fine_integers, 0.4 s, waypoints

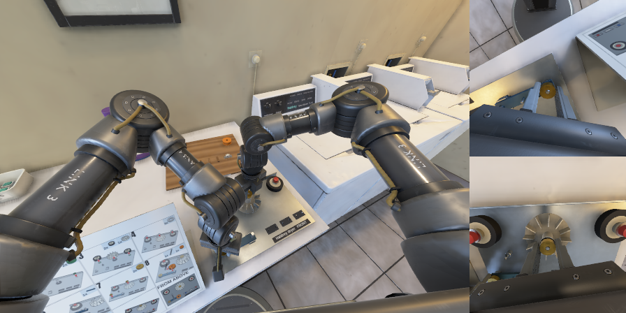R 471 -93 78, 0 0 -100, 52 -86 0, 29. L 291 16 38, 0 0 -100, 31 95 0, 29. Base. Camera 132 -8 612, 72 -6 -69, -9 -100 0
47065,-9346,7844,30272,8396,78,2901,29136,1604,3798,-4896,-31000,-16,2902,0,0,0

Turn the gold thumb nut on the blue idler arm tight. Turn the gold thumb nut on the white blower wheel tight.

47068,-9342,7900,31045,4771,83,4069,29134,1635,3883,-8521,-30205,-34,4402,1,0,12
